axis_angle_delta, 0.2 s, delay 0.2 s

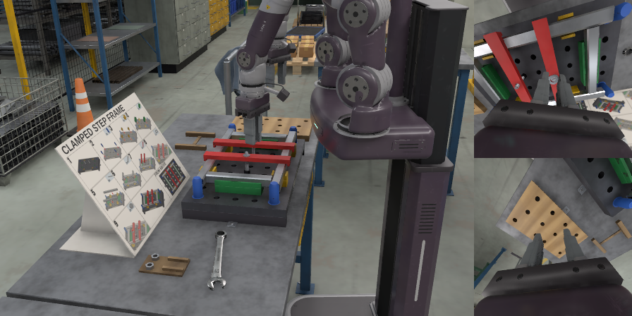R 232 -384 180, 0 -1 -100, 75 67 0, 42. L 316 32 138, 0 1 -100, 58 82 1, 19. Base. Camera 316 1304 643, 3 -91 -40, -100 -2 -3

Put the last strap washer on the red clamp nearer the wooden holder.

right position: 0.0 0.0 0.0
left position: -0.1 -8.9 -0.2; rotation: -0.11 0.09 -0.99 5.4; gripper: 0.9
base: 0.0 0.0 0.0
